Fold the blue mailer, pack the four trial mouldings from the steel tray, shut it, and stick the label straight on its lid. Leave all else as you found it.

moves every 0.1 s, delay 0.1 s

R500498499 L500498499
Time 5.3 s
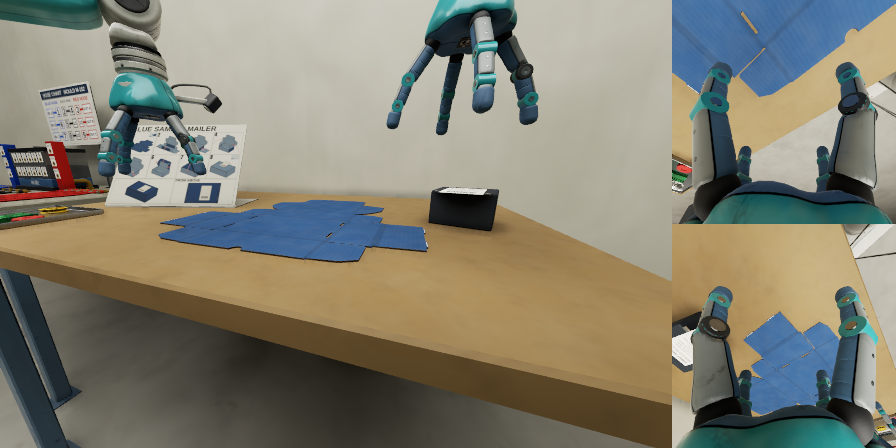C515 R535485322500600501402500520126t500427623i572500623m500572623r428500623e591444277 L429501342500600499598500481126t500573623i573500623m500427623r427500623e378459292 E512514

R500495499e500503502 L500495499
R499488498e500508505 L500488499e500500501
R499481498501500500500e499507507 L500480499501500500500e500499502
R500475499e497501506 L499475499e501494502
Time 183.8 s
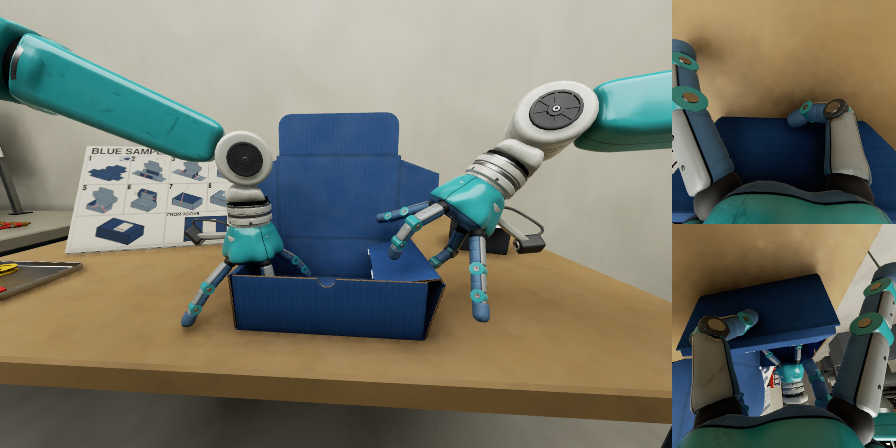C515 R524530322440580504431450447074t500455623i596500609m500543623r405500610e618483282 L468552329500600501431500572015t500514610i595500609m500486610r406500610e410470296 E500514

R492499501501498492500
R495500501501497489500t500502500
R497501501501497489500e485487511
R497502501501497489500 Le503501501
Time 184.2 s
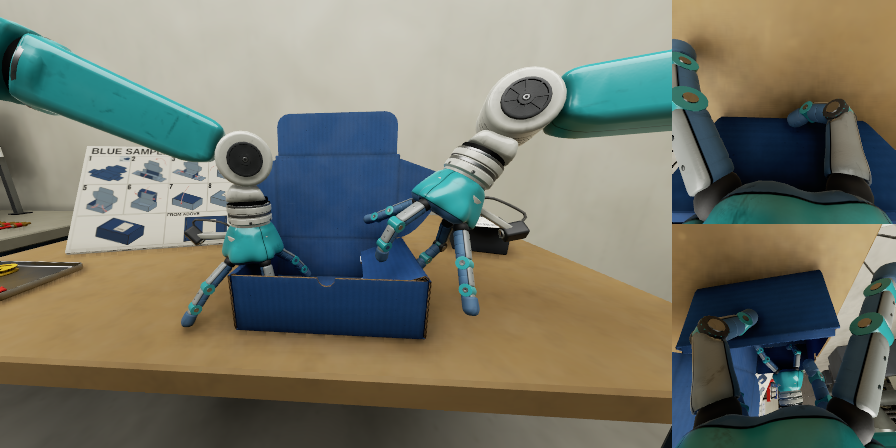C515 R522530322451587504427461444074t500455623i596500609m500543623r405500610e612479286 L468552329501600501431500572015t500514610i595500609m500486610r406500610e410469296 E500514

hold
R499499500500499498500
Rt500502500
hold
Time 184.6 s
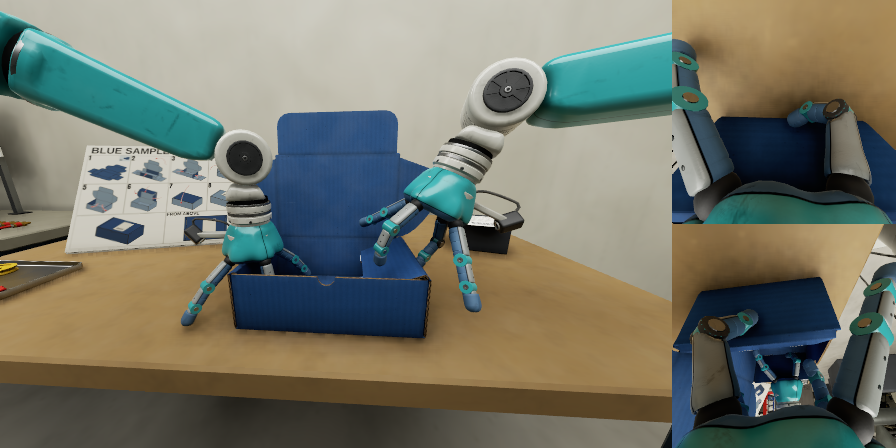C515 R522530322456590503425466443074t500456623i596500609m500543623r405500610e609477288 L468552329501600501431500572015t500514610i595500609m500486610r406500610e411468296 E500514

R499500501500500499500t500503500
R498502501500499494500
R497503501500497489500
R496503500500497487500
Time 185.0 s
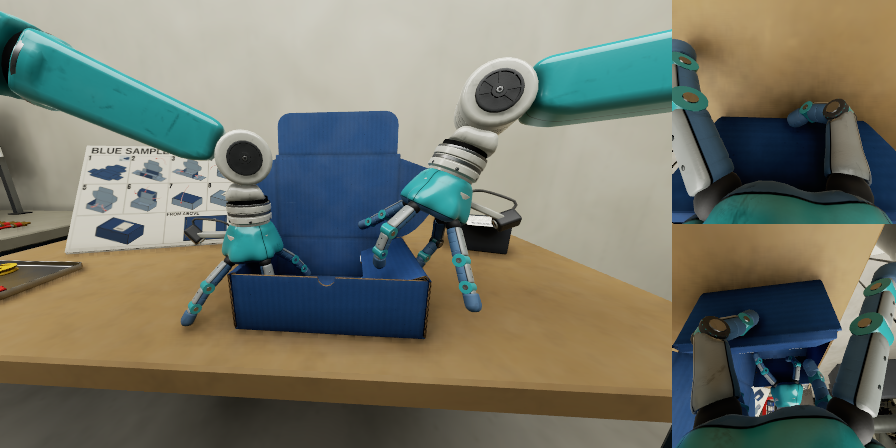C515 R522531322464593502424472442073t500456623i596500609m500543623r405500610e606475290 L468552329501600501431500572015t500514610i595500609m500486610r406500610e411468296 E500514

R496504500500497486500
R496506500500498487500
R496507501499499488500
R496508500499499488500
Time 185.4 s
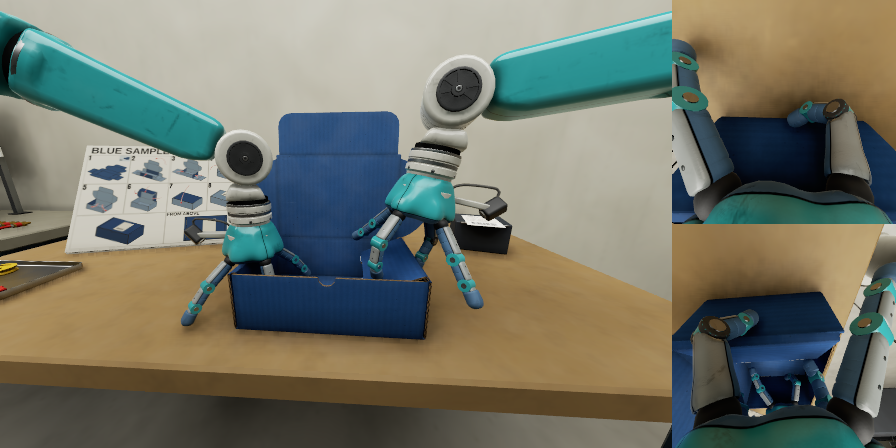C515 R521534322483599501421487440074t500456623i596500609m500543623r405500610e596472294 L468552329500600501431500572015t500514610i595500609m500486610r406500610e411468296 E500514

R496508500499499489500
hold
R498502500500500498500
Rm500501501
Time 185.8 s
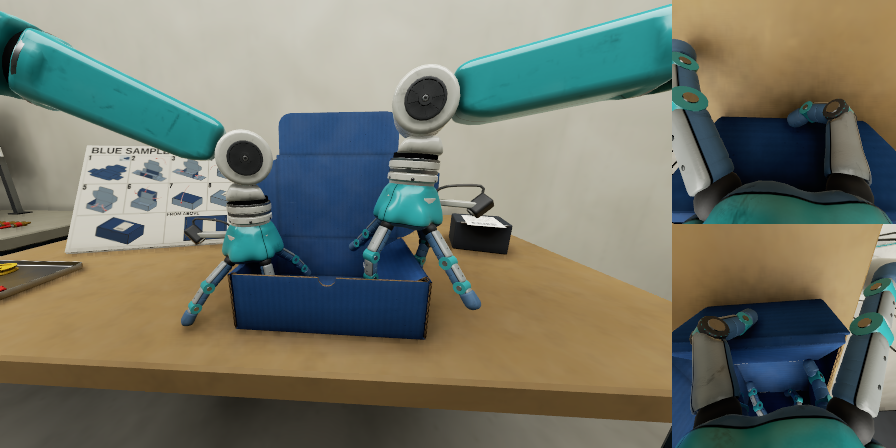C515 R521536322493600501420495441075t500455623i596500609m500543623r405500610e591472296 L468552329500600501431500572015t500514610i595500609m500486610r406500610e411468296 E500514

R499500500
R499501500499499500500t500502500m500495496r498500498
R501505502499499497500t500501500m500495496
R503509503499498494500m500495496
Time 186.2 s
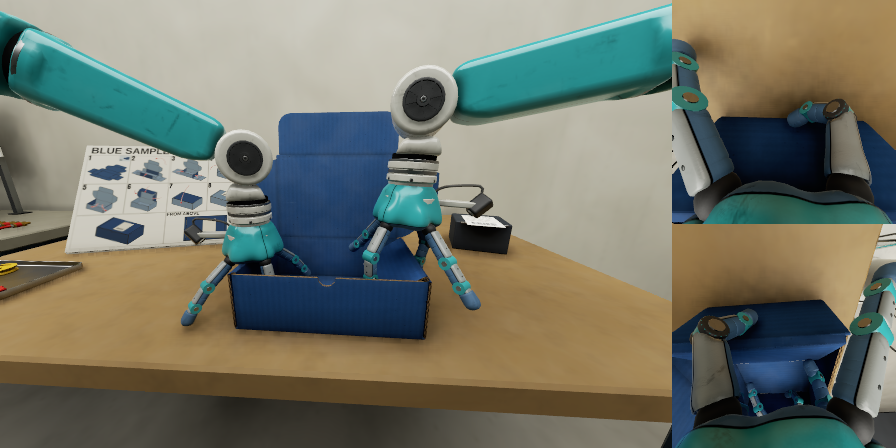C515 R521537323497600500420497440071t500455623i596500609m500540620r406500610e590472296 L468552329500600501431500572015t500514610i595500609m500486610r406500610e411468296 E500514

R503508503500498495500m500495495
R503505503t500499500m500495495r498500498
R503503502t500504500m500496500
R503502501t500507499i498500502m500494501r501500500
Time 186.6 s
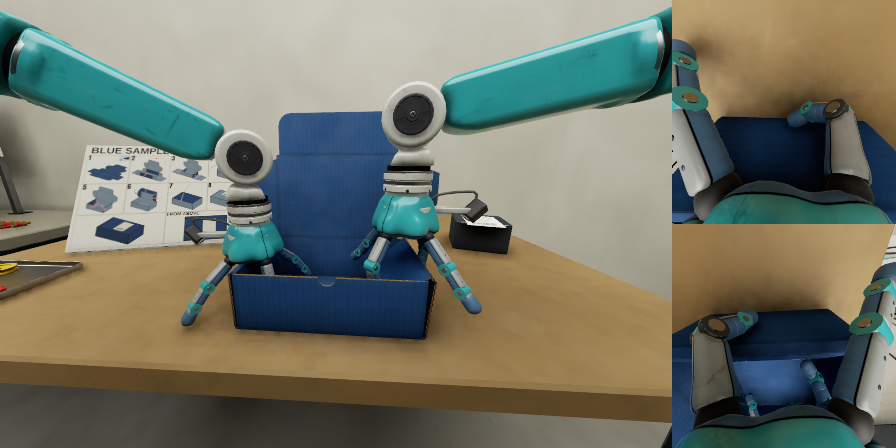C515 R522540324500600500421500439067t500456623i596500609m500536616r406500610e588473297 L468552329501600501431500572015t500514610i595500609m500486610r407500610e411468296 E500514

R503502501i497500503r501500501
R503503502t500506499m500493498r501500501
R503505502i497500502
R503506501500499499500i498500502
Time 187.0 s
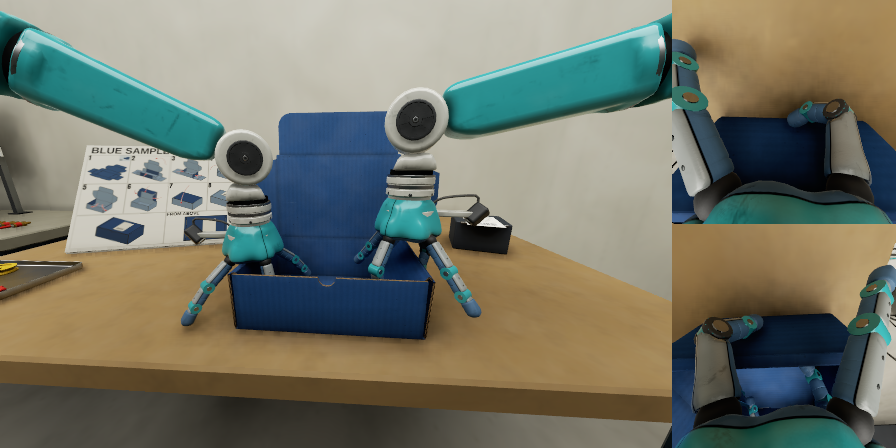C515 R523541324500600500421500439055t500463622i593500612m500532617r408500612e589474297 L468552329501600501431500572015t500514610i595500609m500486610r407500610e411468296 E500514

R503506501i498500501m500497498r501500500
R502506502i497500502
R502507502t500501499
R503506502i497500502r503500502
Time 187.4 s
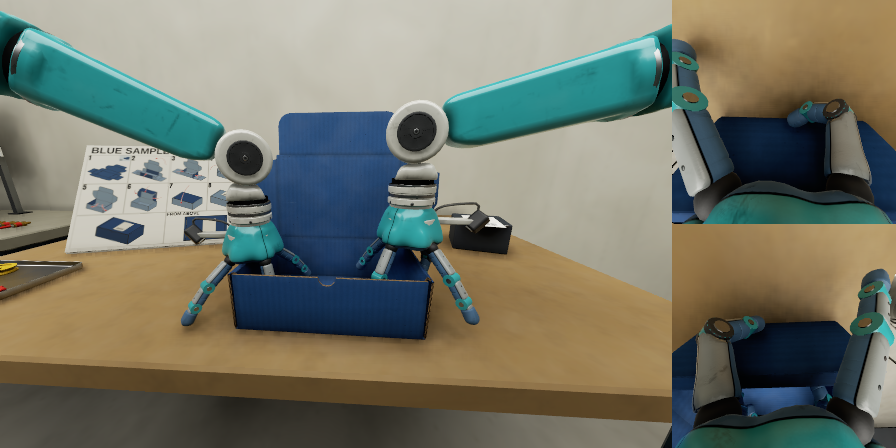C515 R524544325500600500421500438052t500464622i590500614m500529615r409500613e589476297 L468552329501600501431500572015t500514610i595500609m500486610r407500610e411468296 E500514

R503504501
R503503501500499500500t500503497m500497497
R503502502t500503497i498500501m500495496r503500502
Rt500504497i497500502m500494496r503500502
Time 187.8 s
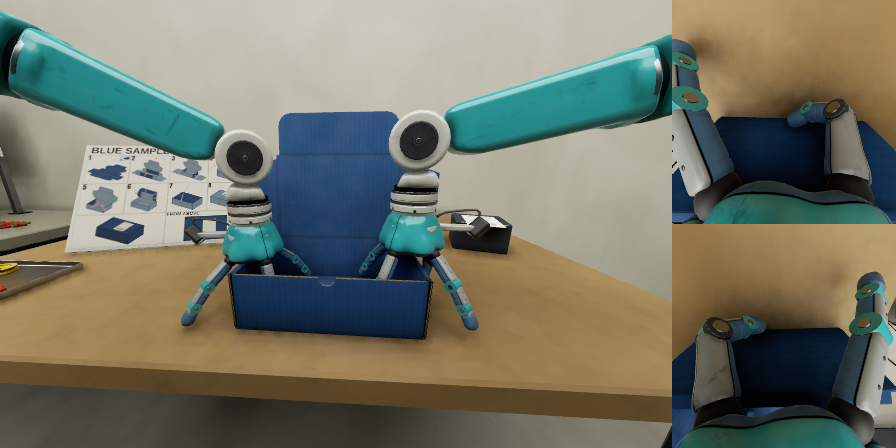C515 R526546325500600500422500437047t500467619i588500615m500528613r412500615e590477297 L468552329501600501431500572015t500514610i595500609m500486610r407500610e411468296 E500514

Rt500505496i497500502m500490494r504500503
Rt500507492i496500502m500491494r504500503
Rt500506492i496500503m500491495r504500503 L500499500500500500500
Rt500505494i496500503m500493497r504500502
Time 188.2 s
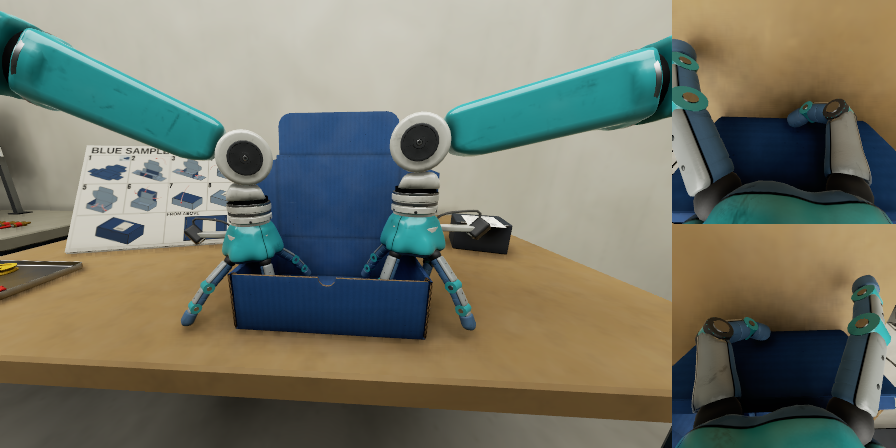C515 R526546326500600500422500437031t500475611i583500618m500519608r417500618e590477296 L468551329500600501430499572015t500514611i595500609m500486610r407500610e411468296 E500514

Rt500503497i496500502m500494498 Li502500498r498500498
Rt500508497i496500502m500489497r503500501
Rr504500502 Lm500507496
Rt500503500i496500502m500496501r505500502 L499502498r498500498
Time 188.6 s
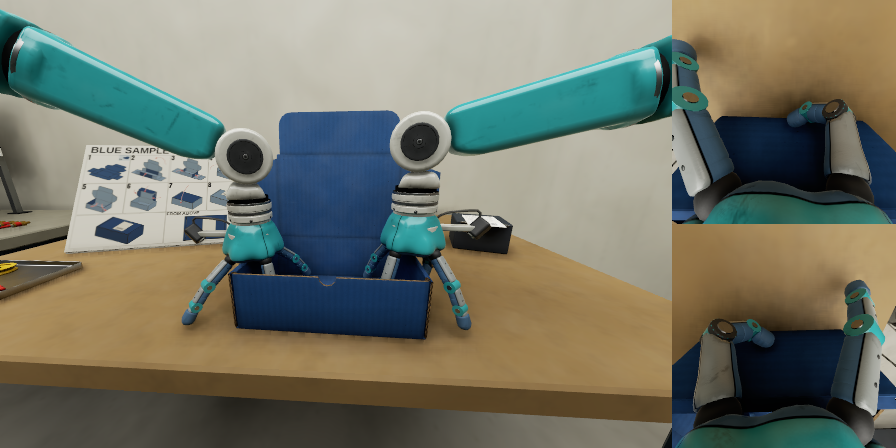C515 R526546326501600500422500438019t500480609i579500620m500512606r420500620e590476296 L468551329500600501430499572015t500514611i595500609m500486610r407500610e411468296 E500514

Rt500502500m500499501r504500502 L499505496499501500500i502500498
R499499499t500503499m500499501 L499508495498502500500
R500500499t500504498m500497499
Rt500504497m500496497
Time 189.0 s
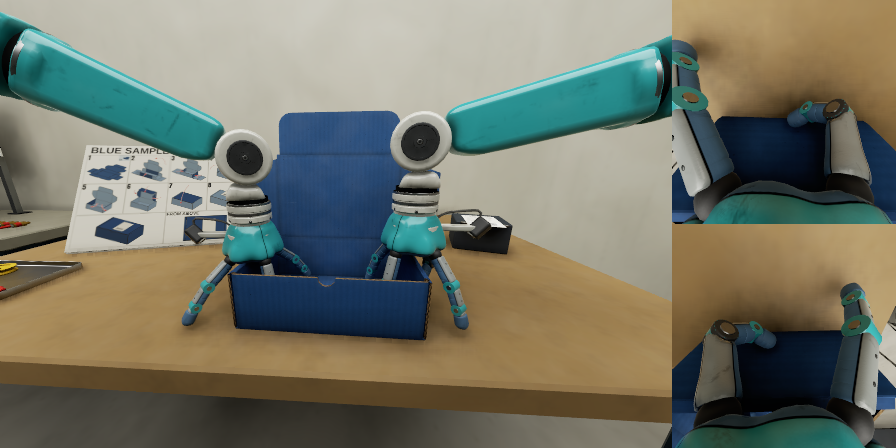C515 R526546326500600500422500438017t500481609i576500622m500511607r424500621e590477296 L468552329501600501431500573015t500514610i594500609m500486610r408500610e411468296 E500514

Rt500504497m500496497
Rt500506497m500494497
Rt500508498i499500500m500493497
hold
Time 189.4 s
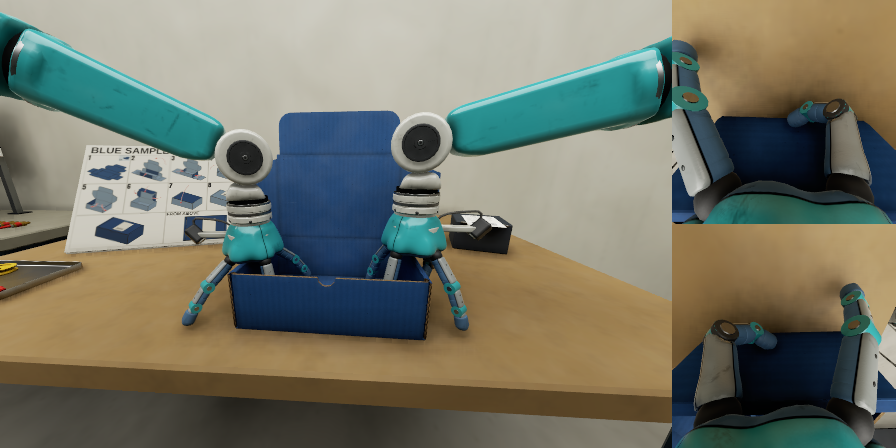C515 R526546326500600500422500438016t500481609i575500622m500511608r424500622e590477296 L468552329501600501431500572015t500514610i594500609m500486610r408500610e411468296 E500514

Rt500508497m500492496
Rm500491495
hold
hold
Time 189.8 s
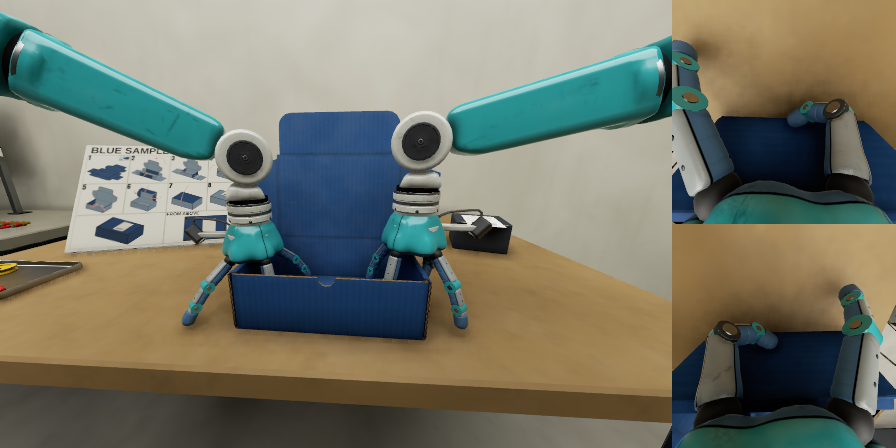C515 R526546326500600500422500438016t500482610i575500622m500511608r424500622e590476296 L468552329501600501431500572015t500514610i594500609m500486610r408500610e411468296 E500514

Ri508500496r492500496
hold
Ri508500496r492500496
Ri508500495r492500495
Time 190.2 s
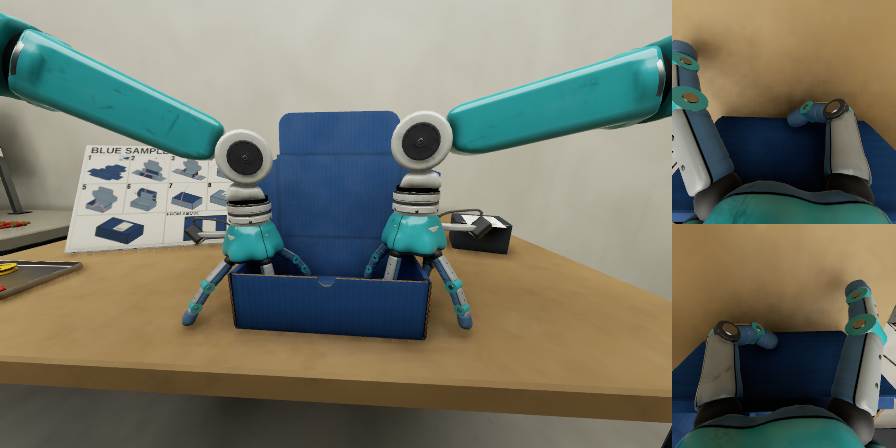C515 R526546326500600500422500438015t500482610i583500618m500510609r416500618e590476296 L468552329501600501431500572015t500514610i594500609m500486610r408500610e411468296 E500514

Ri508500495r492500495
Ri508500495r493500495
Ri507500495r494500496
Ri507500495
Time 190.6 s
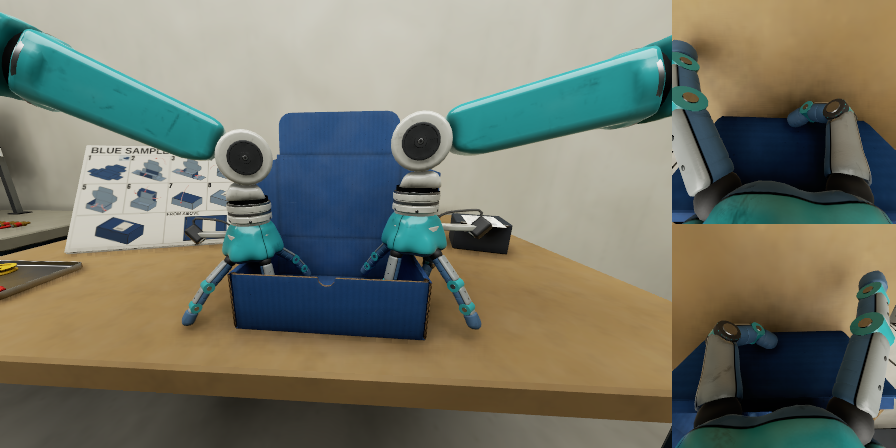C515 R526546326500600500422500438015t500482610i591500613m500510609r409500613e590476296 L468552329501600501431500572015t500514610i594500609m500486610r408500610e411468296 E500514

hold
hold
R499505499
R500510499
R500514499
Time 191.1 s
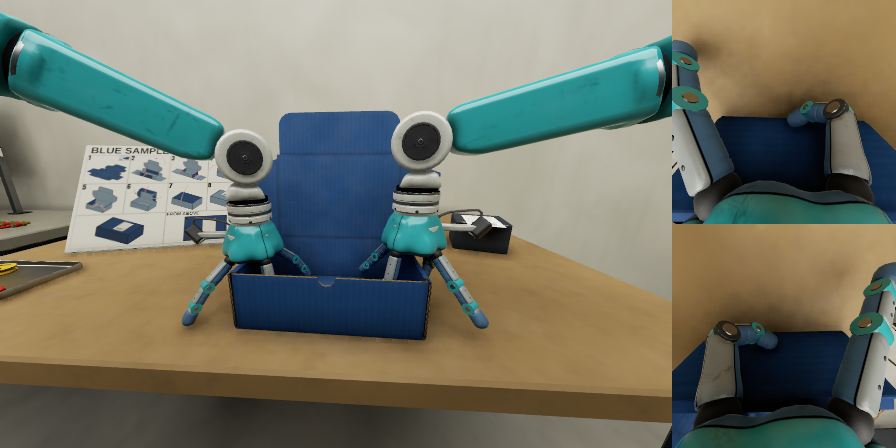C515 R526546326500600500422501438016t500482610i596500609m500510608r407500611e590477296 L468552329501600501431500572015t500515610i594500609m500486610r408500610e411469296 E500514

R500516499t500505498i503500497m500494497r497500498
R500516499
R500515499
R500512499r497500498
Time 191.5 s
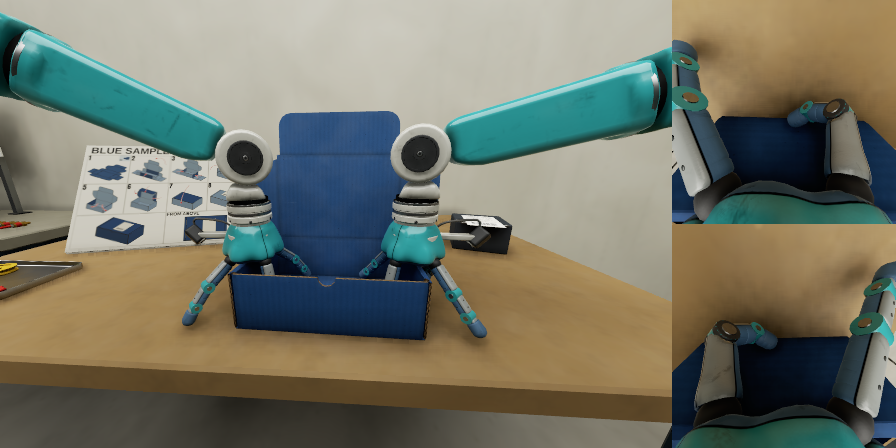C515 R526550326500600501421501438016t500481609i597500608m500510607r406500611e590479297 L468552329501600501431500572015t500515610i594500609m500486610r408500610e411469296 E500514

Ri503500497
Rt500504498
hold
hold
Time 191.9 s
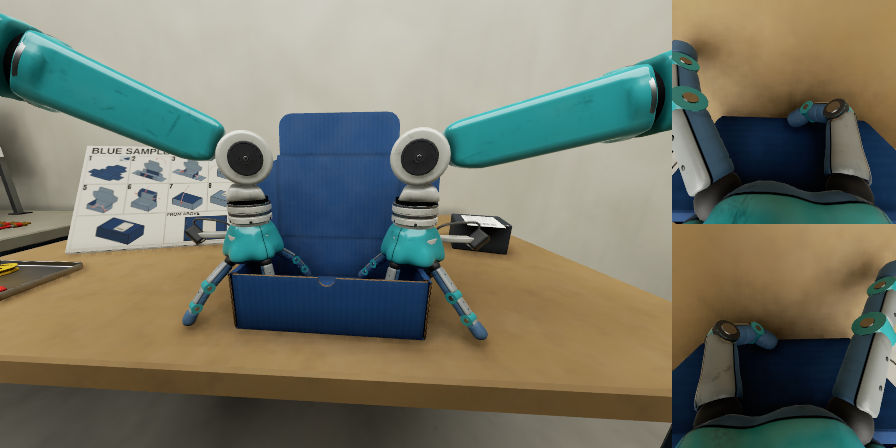C514 R526550326500600501421501438016t500481609i599500606m500510607r404500608e590479297 L468552330501600501431500572015t500515610i594500609m500486610r408500610e411469296 E500514

R500512499
R500515499
R500515499
R500515498
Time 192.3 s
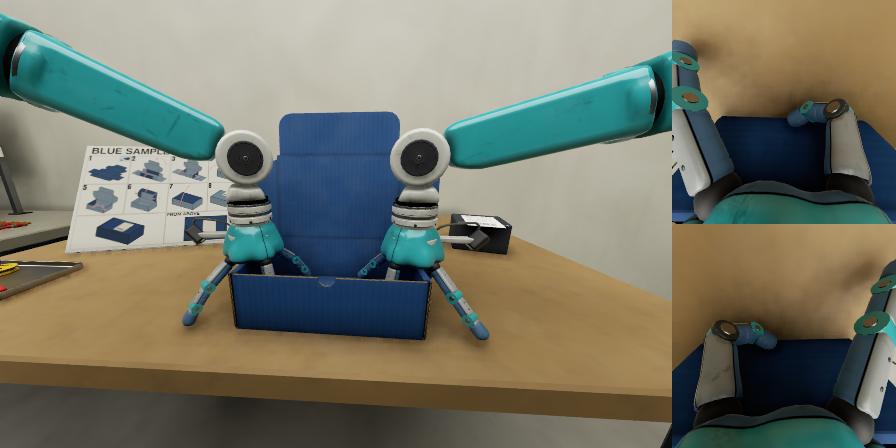C514 R526550326500600501422501438016t500481609i600500605m500510607r404500608e590479297 L468552330501600501431500572015t500515610i594500609m500486610r408500610e411469297 E500514

hold
hold
R501509499t500504499i502500498m500495498r498500498 L498504496t500495497i502500499m500505497r498500499
R501503499t500502499i501500499m500498499r499500499 L498500496t500498499i501500499m500502499r499500500
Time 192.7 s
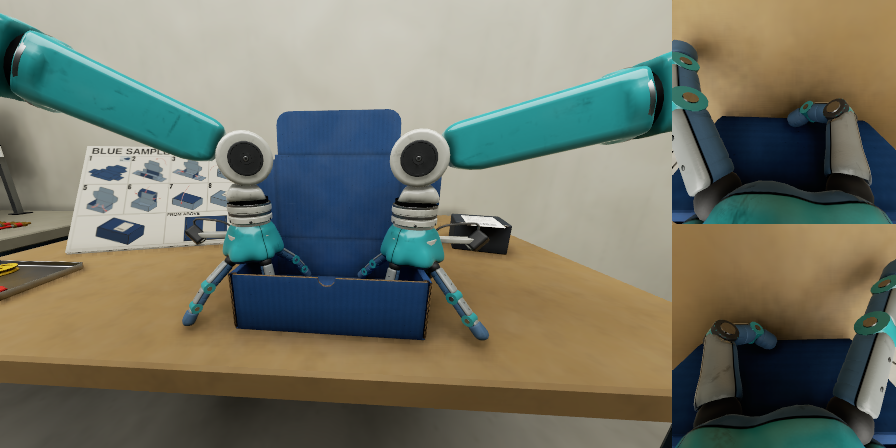C514 R526550326500600501422501438016t500481609i600500605m500510608r404500608e590479297 L468552330501600501431500572015t500515610i594500609m500486610r408500610e411469297 E500514

R501497499t500499500i500500501m500501500r501500500 L498496497t500501500i499500500m500499500r501500500
R501492499t500498500i499500501m500502500r501500501 L499493498t500502500i498500501m500498500r502500501
R500492499t500496500m500503500 L499493498t500504500m500497500
R500495499500500501500t500495500m500504499 Lt500505500m500496499
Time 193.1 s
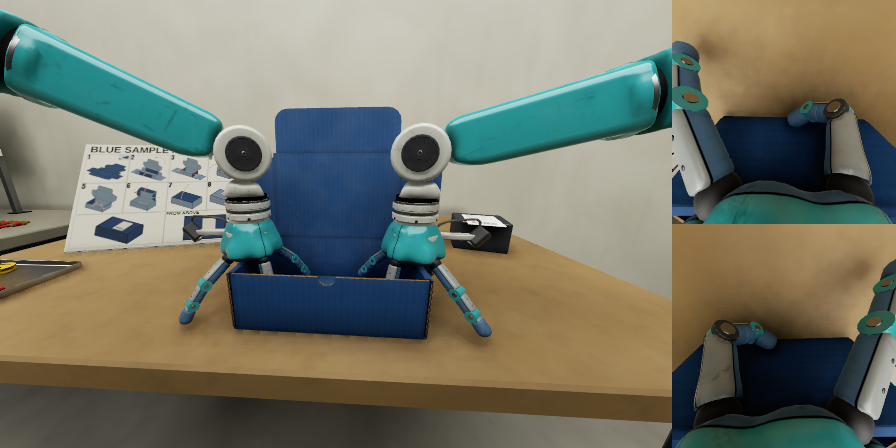C515 R526548326500600500422500437019t500480609i599500605m500512608r404500608e590478296 L468550328500600499432501573018t500516611i593500610m500485611r408500611e410467296 E500514

Rt500490502i499500501m500516501 Lt500511501i502500499m500489500r498500499
Rt500492501i498500502m500516502 L500499500t500511500i503500499m500487500r499500500
Rt500495501i497500503 Lt500509501m500489501r497500499
Rm500507502 Li501500500r498500499
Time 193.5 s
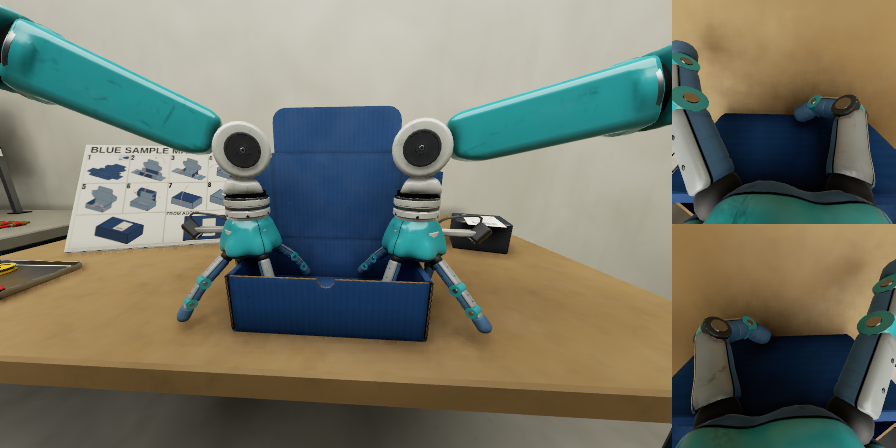C515 R526548326500600500422500437041t500470611i599500606m500525609r403500608e591478296 L468550328500600500432501573039t500527611i596500608m500474610r407500610e410467296 E500514

Lt500502500r498500499
Lr499500499
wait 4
R500498498 L500499498
L500499497
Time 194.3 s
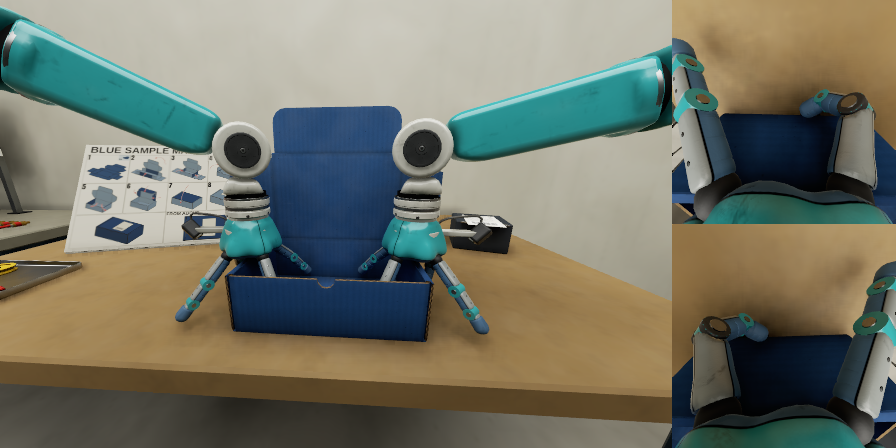C515 R526548326500600500422500438046t500470611i597500608m500529611r403500608e591478296 L468550328500600499432501573046t500530611i596500609m500470611r404500608e410467296 E500514

hold
hold
hold
R500492499 L500491499
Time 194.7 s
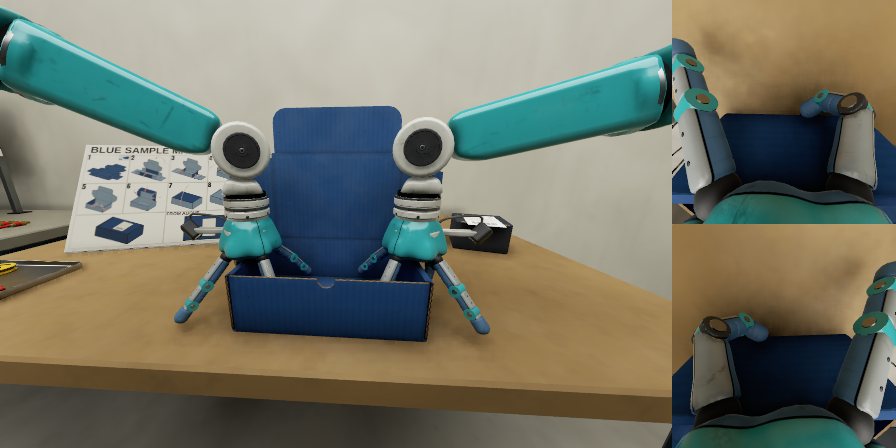C515 R526548325500600500422500438046t500470611i597500608m500529611r403500608e591478296 L468550328500600499432501573046t500530611i596500609m500470611r404500608e410467296 E500514

R500482499 L500482499
R500469499 L500469499
R500459499e502476498 L499460499e497477495
R500454497e502473497 L499455498500500501500e497472493
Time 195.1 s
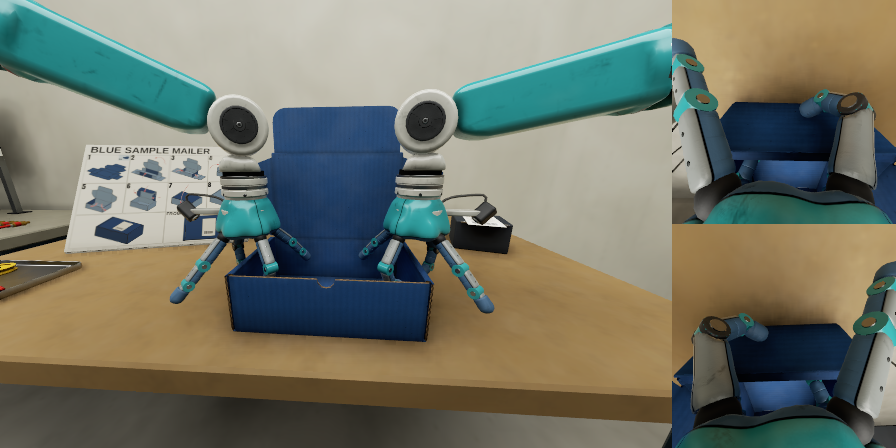C515 R526534325500600500422500438046t500470611i597500608m500529611r403500608e592471295 L468536328500600500432500573046t500530611i596500609m500470611r404500608e408461294 E500514

R502455493e505474495 L498455494
R505462481500499500500e511478493 L493462484500501500500
R508469470500498500500 L487469474500502500500
R509474463500497500500 L484473467500503500500
